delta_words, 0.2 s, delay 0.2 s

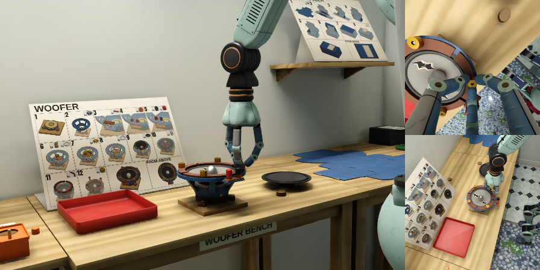R 92 205 999, 0 100 0, 64 0 -77, 13, tips 0 -14 147, 12 7 147, -14 7 147. Base. Camera 321, 0 14 99, 100 3 0

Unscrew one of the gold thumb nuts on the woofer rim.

R right 0 open 9t500495500i504502500m497502500 B500500500
